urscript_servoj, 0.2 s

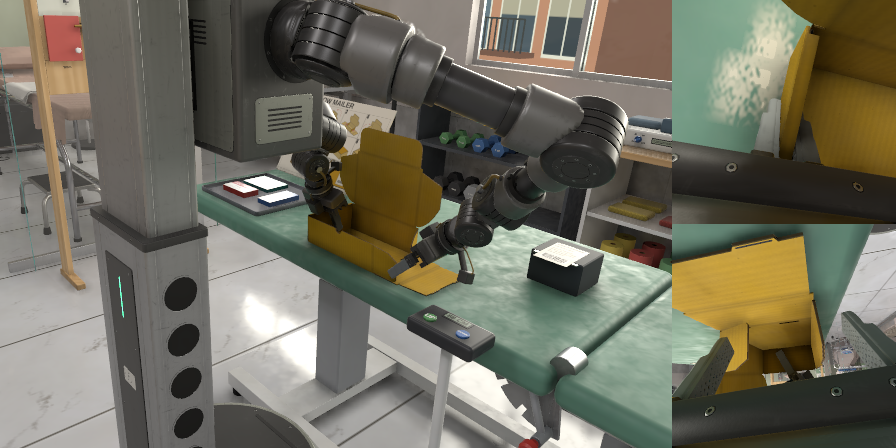R joints 64 58 -115 111 -14 4 37, 380 -210 50, 8 72 -69, -100 3 -9, 110. L joints 76 6 -126 108 -66 -51 15, 445 99 25, 47 0 -89, 0 -100 0, 9. Torso joints 726. Base. Camera -526 -882 564, 66 66 -36, 72 -69 5
servoj([1.1111, 1.0158, -2.0015, 1.9389, -0.2430, 0.0628, 0.6393]) # right
rq_move(0) # right
servoj([1.3327, 0.0999, -2.1982, 1.8915, -1.1444, -0.8923, 0.2574]) # left
rq_move(234) # left
set_torso([0.726])
set_base([0.000, 0.000, 0.0000])

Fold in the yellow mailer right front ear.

servoj([1.1115, 0.9327, -1.9693, 1.9068, -0.2585, 0.0320, 0.6900]) # right
rq_move(58) # right
servoj([1.3194, 0.0832, -2.2075, 1.8784, -1.1616, -0.9210, 0.2876]) # left
rq_move(255) # left
set_base([0.000, 0.000, 0.0001])
